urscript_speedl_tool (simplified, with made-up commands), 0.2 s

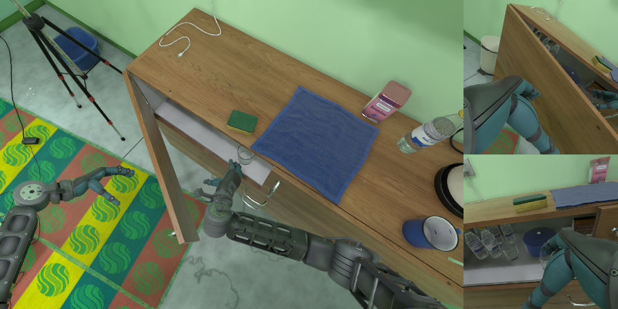R -45 733 217, -41 75 51, 78 0 62, 96, tips 15 -12 123, 21 106 124, 4 107 125, -13 107 121. L -359 691 154, 83 51 -24, -8 -32 -94, 96, tips 15 12 123, 21 -106 124, 4 -106 125, -13 -107 122. Base. Camera 962, 0 93 36, 100 0 0

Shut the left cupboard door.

right: speedl(in_tool([0.153, -0.009, -0.164, 0.00, 0.00, 0.00]), a=5)
right: rq_move(0)
right: set_thumb([0.000, 0.000, 0.000])
right: set_index([0.000, 0.000, 0.000])
right: set_middle([0.000, 0.000, 0.000])
right: set_ring([0.000, 0.000, 0.000])
left: speedl(in_tool([-0.059, 0.100, 0.201, -0.36, 0.57, 0.18]), a=5)
left: rq_move(0)
left: set_thumb([0.000, 0.000, 0.000])
left: set_index([0.000, 0.000, 0.000])
left: set_middle([0.000, 0.000, 0.000])
left: set_ring([0.000, 0.000, 0.000])
set_base([0.000, 0.000, 0.00])
